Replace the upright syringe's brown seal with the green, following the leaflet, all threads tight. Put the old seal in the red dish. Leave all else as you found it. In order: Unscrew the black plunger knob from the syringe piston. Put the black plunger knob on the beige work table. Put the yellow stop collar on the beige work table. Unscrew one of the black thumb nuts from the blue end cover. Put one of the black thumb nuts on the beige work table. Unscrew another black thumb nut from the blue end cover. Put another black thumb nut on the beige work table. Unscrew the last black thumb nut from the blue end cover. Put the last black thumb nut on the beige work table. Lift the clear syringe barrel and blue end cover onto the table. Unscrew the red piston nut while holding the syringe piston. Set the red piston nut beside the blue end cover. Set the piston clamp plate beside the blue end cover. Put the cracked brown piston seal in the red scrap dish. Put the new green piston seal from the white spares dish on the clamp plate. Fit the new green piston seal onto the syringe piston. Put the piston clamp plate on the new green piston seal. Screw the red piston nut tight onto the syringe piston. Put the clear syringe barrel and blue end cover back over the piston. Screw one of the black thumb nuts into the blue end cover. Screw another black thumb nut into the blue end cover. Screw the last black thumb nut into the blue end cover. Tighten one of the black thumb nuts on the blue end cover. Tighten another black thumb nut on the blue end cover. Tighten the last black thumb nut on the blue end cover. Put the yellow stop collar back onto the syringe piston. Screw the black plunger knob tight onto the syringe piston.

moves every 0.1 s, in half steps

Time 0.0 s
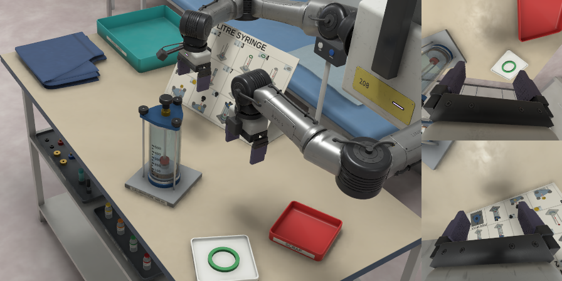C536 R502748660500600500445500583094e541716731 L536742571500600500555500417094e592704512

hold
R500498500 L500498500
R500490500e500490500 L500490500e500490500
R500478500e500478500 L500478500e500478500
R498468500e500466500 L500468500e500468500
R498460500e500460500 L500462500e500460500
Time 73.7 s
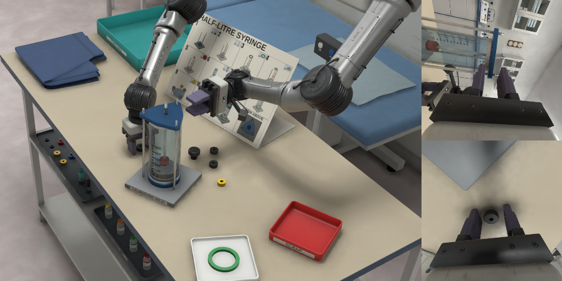C536 R466796638499600500415499448044e493704699 L501740614425500433500400500026e584705588

L481500481
L479500481
L479500483
L483500487
L492500492
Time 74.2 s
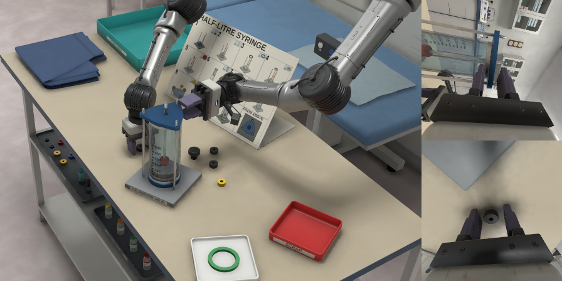C536 R465796638499600500415499448044e493704699 L495739609425500434500400500026e582704588

L498500496
hold
L500500500500500500474
hold
hold
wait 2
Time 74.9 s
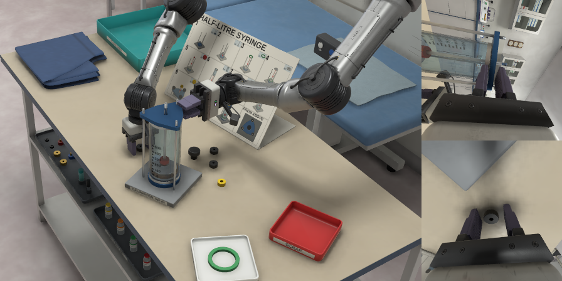C536 R465796638499600500415499448044e493704699 L495739609425500434500400500013e582704588

hold
hold
hold
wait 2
R500474500 L500488500
R500446500500500500540 L500476500
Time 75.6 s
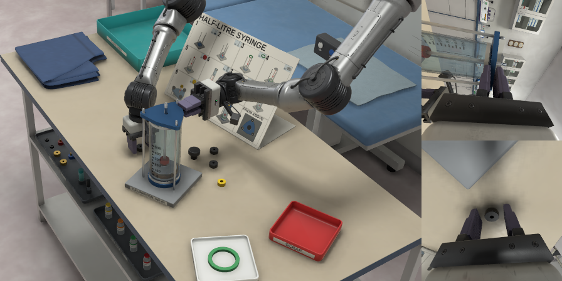C536 R466793638499600500415499448044e492703700 L495738609425501434499400500010e582704587

R498420500500500500540 L498466500
R500410500500500498540 L498462500e493484482
R500398500500500498540 L500452500e491478478
R498390498500500500540 L502442498
R500388498500500500533 L524438495
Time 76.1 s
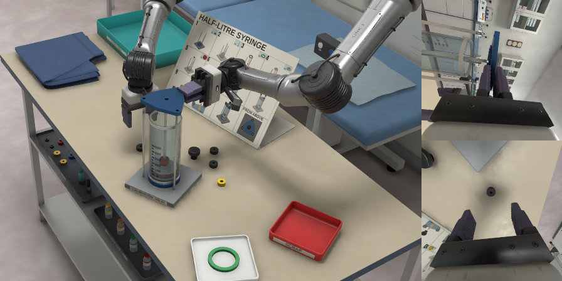C536 R465767638499600500415499448075e482694712 L496726609425501434499400500010e581699582

R500390498 L550446490
R502388500 L581468485
R502388498e471452515 L599488480
R506390490e474452503 L609500481e588522458
R511396478 L609500479500500502500e609536469
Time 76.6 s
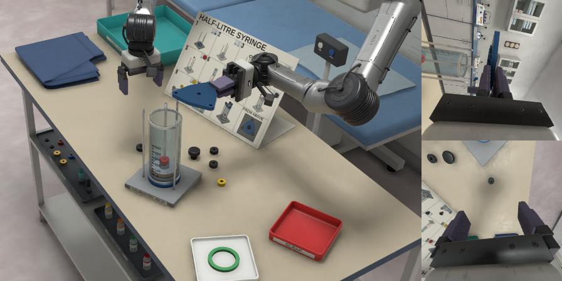C536 R466738636499600499415499448094e475683718 L519720605425501434499400500010e595699570

R524408455 L609502479e621538477
R537428432 L605502480e613526479
R546454414 L587500482498500502500e587510482
R550478406 L564500487e566506487
R552494404 L532498495e538504494
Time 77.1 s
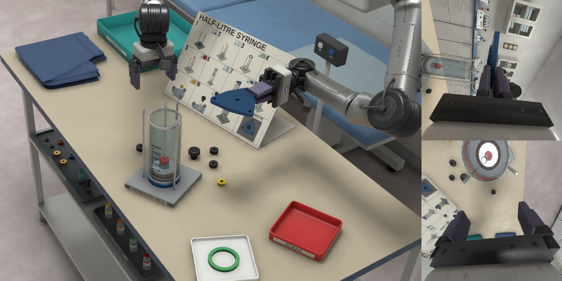C536 R477725617500600500415500447094e475678701 L541721601425501434500400500010e621705565

R550500406 L512500497
R543500420 L500498500
R532502441
R517502471
R506500490
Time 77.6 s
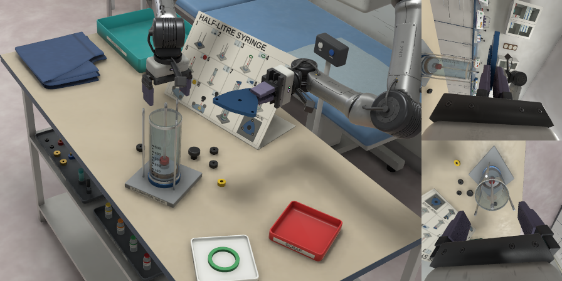C536 R486725602500600500415500448094e481679683 L542721601425500434500400500010e623705566

hold
hold
R498510502
R498524502
R498540502
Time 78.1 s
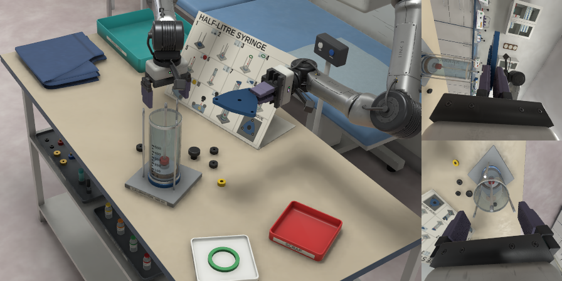C536 R485728602500600500415500448094e482680684 L542721601425500434500400500010e623705566

R500550500
R500554500
R500554500
R500550500
R500542500
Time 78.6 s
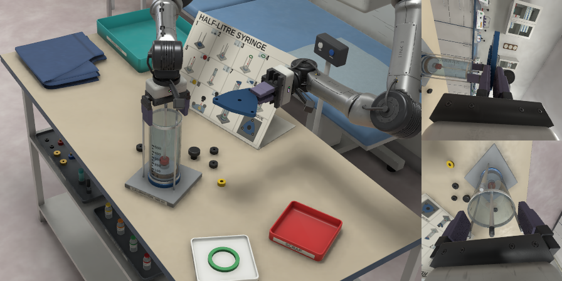C536 R485741602500600500415500448094e485686683 L542721601425500434500400500010e623705566

R500524500
hold
hold
R500500498500500500480
hold
hold
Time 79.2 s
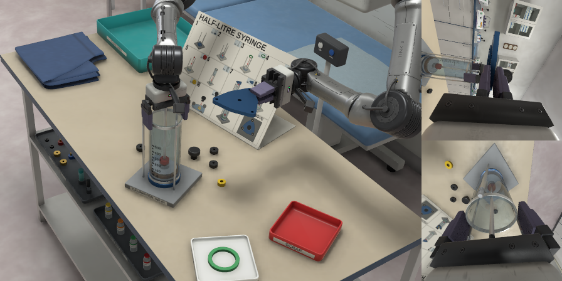C536 R485744602500600500415500447094e486687683 L542721601425500434500400500010e623705566

R500498500
hold
hold
hold
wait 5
R500482498
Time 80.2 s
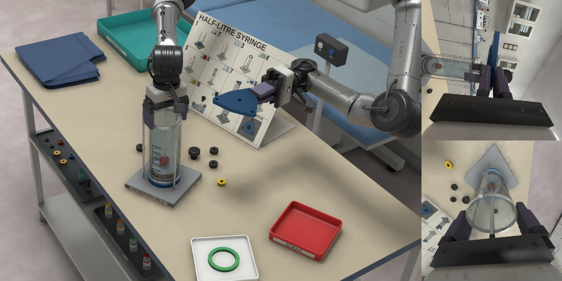C536 R486744602500600500415500447086e486687683 L542721601425500434500400500010e623705566

R500468498
R498458500
R498456502
R500444500
R500428498e480466501
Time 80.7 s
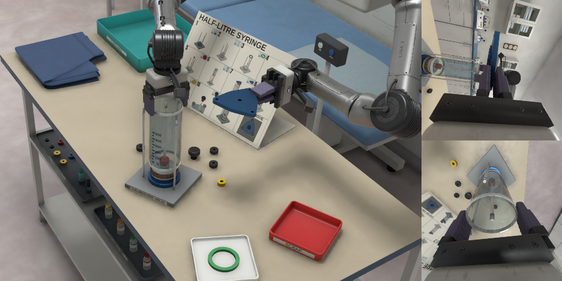C536 R486731602500600500415500448086e484683684 L542721601425500434500400500010e623705566

R498410498
R498396500
R500392500
R500392500
R498392498e482444491
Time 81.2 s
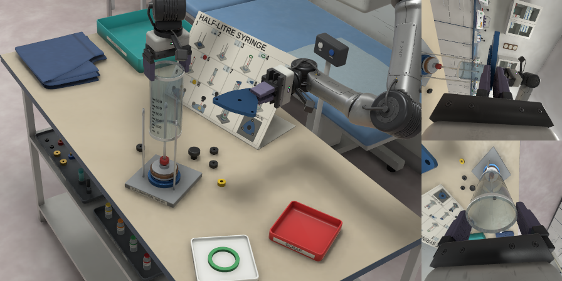C536 R485705602500600500415500447086e478672683 L542721601425500434500400500010e623705566

R498392498e478426491
R498392498e478410491
R500394504e476396503
R501412530e473412527
R499436560e470438555
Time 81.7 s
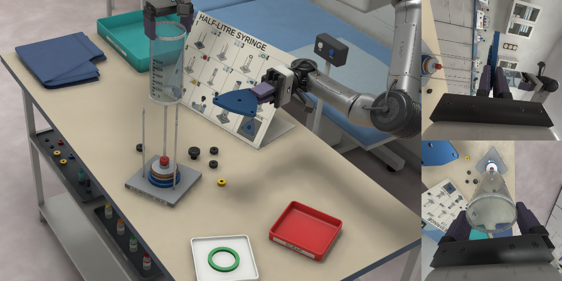C536 R485679606499600500415499447086e472649683 L542721601425500434500400500010e623705566

R502468588e468458583
R502488602
R503500608 L500498500498500502500
R503504608 L500498500
R502518606
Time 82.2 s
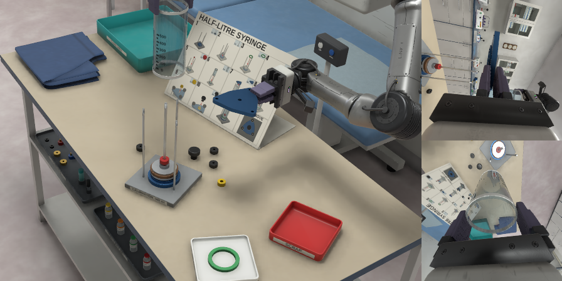C536 R486677632499600500415499447086e465645707 L542721601424500434500400500010e623706565

R500536600
R502560584
R503582564
R502596538
R501604518e509540524
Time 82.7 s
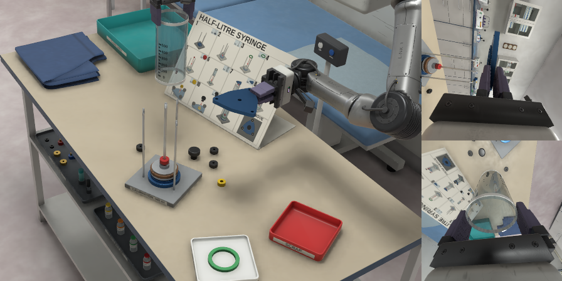C536 R486696649500600500415500447086e466653728 L542721601425500434500400500010e623706565

R500606506e510546512
R498606502e512552505
R500608500e514556501
R500606500
R500604500
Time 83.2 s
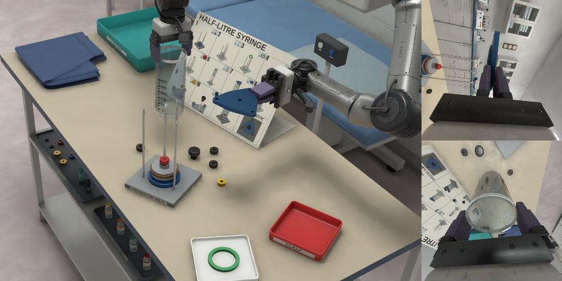C536 R486725649500600500415500447086e469666729 L542721601425500434500400500010e623705566

R500604500
R500594500
R500582500
R500562500
R500546500
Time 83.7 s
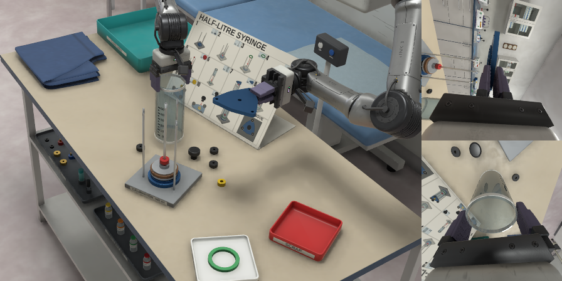C536 R486745650500600500415500447086e473677727 L542721601425500434500400500010e623705566

R500534500
R500530500500500500510
R500518500
hold
R498500500
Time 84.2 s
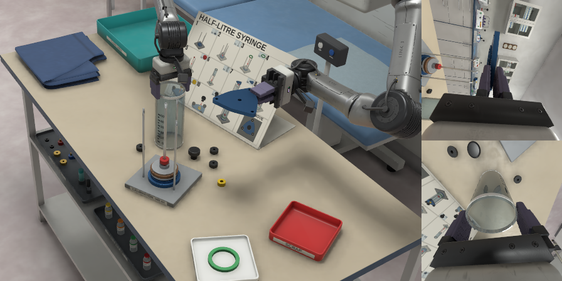C536 R486752650500600500415500447089e474680727 L542721601425500434500400500010e623705566

hold
hold
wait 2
R500478500
R500454500
R500428498e484464507
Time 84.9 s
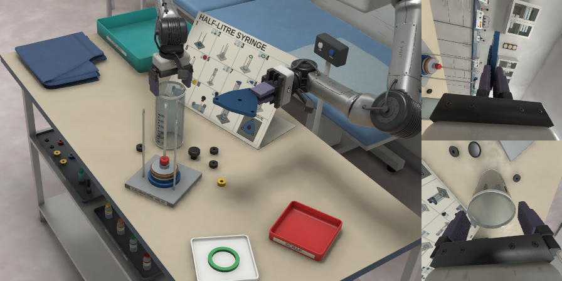C536 R486747650500600500415500447094e473678727 L542721601425500434500400500010e623705566

R500414498 L496500504500502500500
R500406500 L487508525500510500500
R500410500 L474516549500520500500
R500426500 L461522578498530502500e461512522
R500448500 L452528592498536502500e449512526
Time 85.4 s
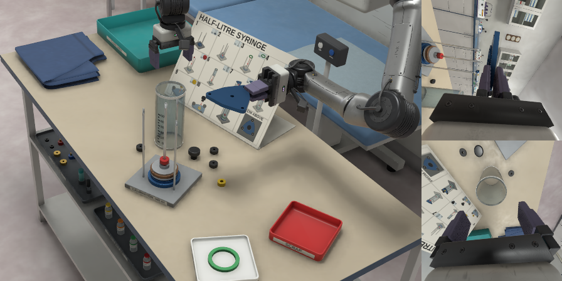C536 R486725649500600500415500447094e469668729 L537724610417500445500400500010e618707568

R500472500 L444530598500542500500e445510528
L440534597500544500500e445504526
L436536593500544500500e441498527
L432538589500546500500e437494525
L427540581500546500500e435488523
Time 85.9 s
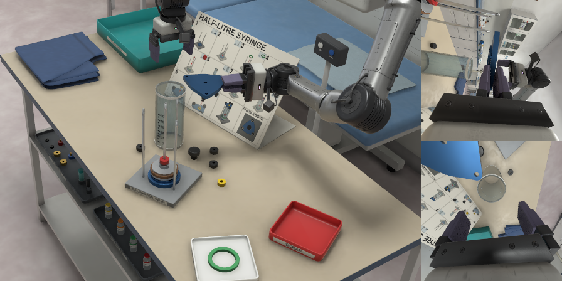C536 R486721650500600500415500447094e469667729 L521733635402500481500400500010e603708576

L423540571498544500500e435486527
L424534553500534500500e441488529
L429526533500520500500e449492530
L439520517500508500500e459494530
L448512508
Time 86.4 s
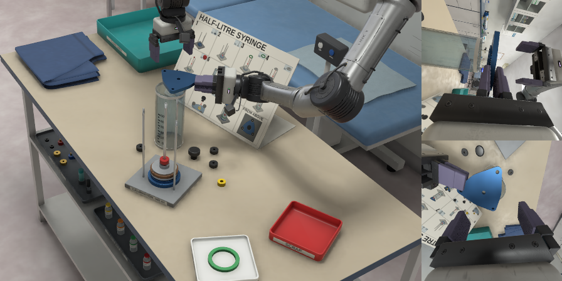C536 R486721650500600500415500447094e469667729 L502741648400500506500400501010e589706583

L468506501
hold
hold
hold
R499494474500500500460 L498500498
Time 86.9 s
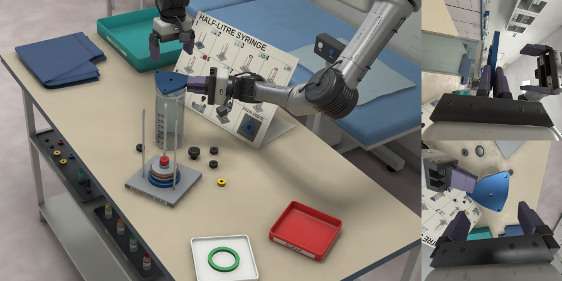C536 R486721649500600500415500447094e469667729 L498742648400500506500400501010e586706585

R498488442500500500460 L498504498
R498482412500500500460 L500510496
R498480398 L500516498
R497478390500500500460 L500518500
R495478388498500500460e511490391 L500516502
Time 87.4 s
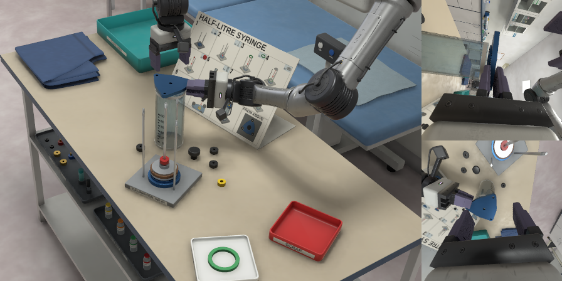C536 R486717628500600501415500447072e470668708 L498745647400500506500400501010e587707587

R495478390498500500460e516484395 L500510500
R498478394500500500467 L500504502
R498482412
R499486436
R499494466498500502500
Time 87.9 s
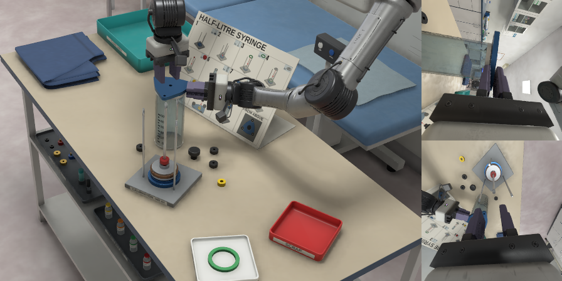C536 R486713605501600501415501447031e475664684 L498747647400500506500400500010e587707588

L500500500500502500500
hold
hold
hold
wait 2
R500502500
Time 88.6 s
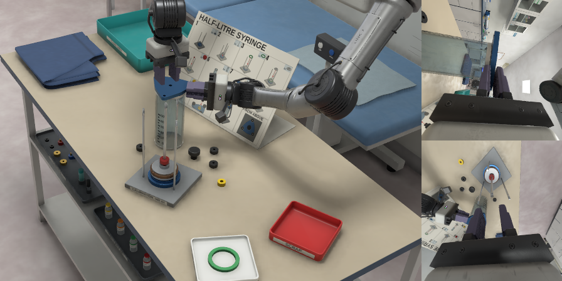C536 R486712602500600500415500447030e475664683 L498747647400500507500400500010e587707587

hold
hold
hold
L500500500500500500516
hold
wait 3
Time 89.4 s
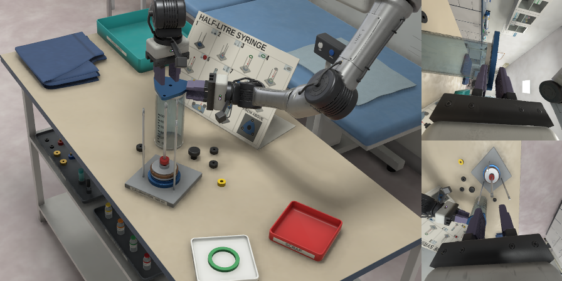C536 R486712602500600500415500447030e475664683 L498747647400500507500400500024e587707587

hold
hold
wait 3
L528500499
L556500494498500500507
L577504479488500501500e540498460
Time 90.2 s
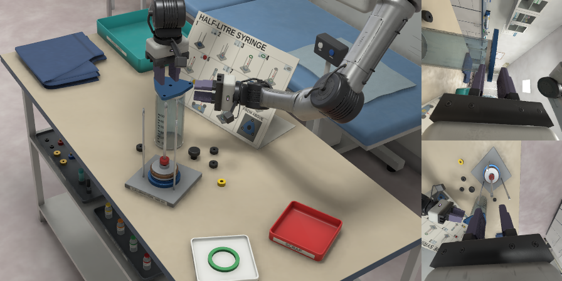C536 R486712602500600500415500447030e475664683 L505747647400500507500400501026e590708585

R500500500 L577504465472502503500e540488450
L552504446454502506500e528476447
L525508433440504507500
L503508426432504507500
L497510424432504505500
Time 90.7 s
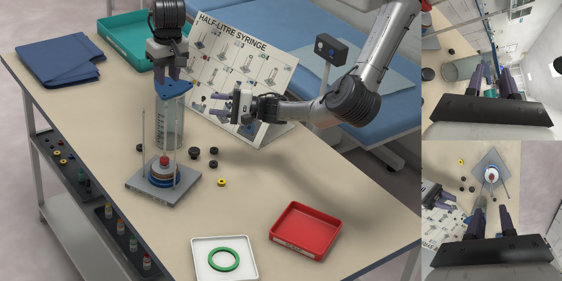C536 R485712602500600500415500447030e475664683 L515749631400500510505412548033e597702572

L497510424432504505500e494458462
L497510426432506507500e507468466
L495508426430506507500e519478469
L495512426432504505500e519480471
L493512426432504507500e521484475
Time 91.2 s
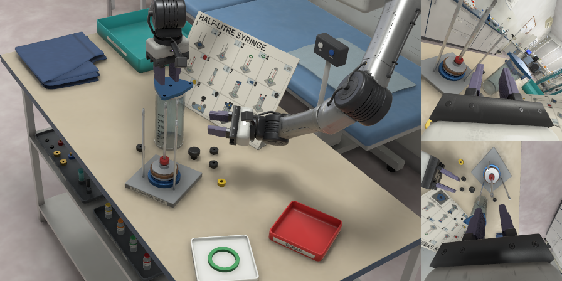C536 R486712602500600500415500447030e475664683 L514752612401503513511457590033e599694563

L485514429434504507500e513488483
L467524437438504505500e488492501
L444532452448502504500e461498520
L437530477468502503500
L448526496486500501500
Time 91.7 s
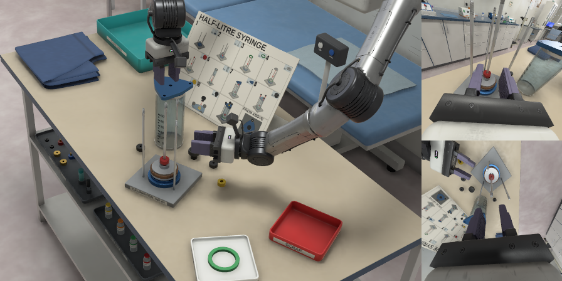C536 R485712602500600500415500447030e475664683 L503758599401505515515500599033e595693565

L472516503
hold
hold
hold
R500502500 L500502500
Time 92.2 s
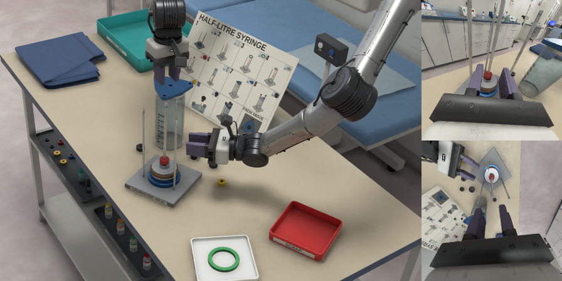C536 R485712602500600500415500447030e475664683 L500760600401505514514500599033e592694568

R500510500e500510500 L500510500e498510500
R500526500e500526500 L500526500e498526500
R500544502e500540500 L500542500e500540502
R500550502e502546500 L500550502e500548504
R500548500e500546500 L500548500e500546504
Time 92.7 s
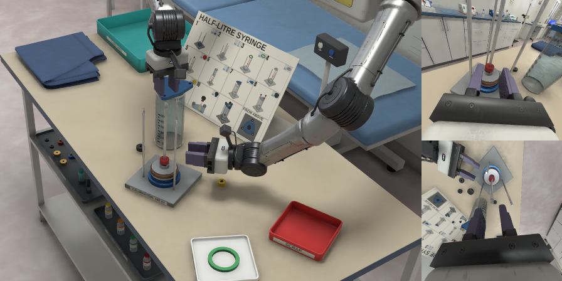C536 R485722602500600500415500447030e475671683 L500769600401505514514500599033e592702569

R500538500e500540500 L500540500e500540498
R500522500e498528500 L500522498e502526492
L500506500
hold
R500500498
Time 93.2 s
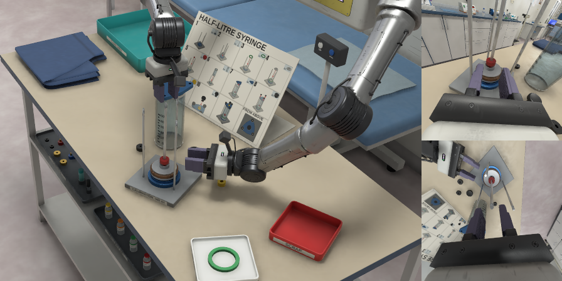C536 R485725602500600500415500447030e475677683 L500773599401505514514500599033e592707568

hold
hold
R500506500 L492502500
R500516498 L478504503500502500500
R500532498 L464504508
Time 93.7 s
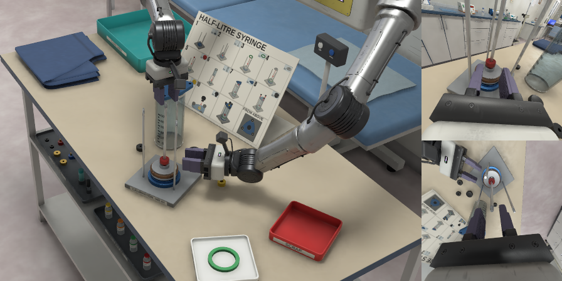C536 R486728601500600500415500447030e476678683 L498773600401505515515500599033e590708569

R500544500 L456502508
R502550502 L454502508
R500550500 L454500508
R500548500 L454500506
R500542500 L456500506
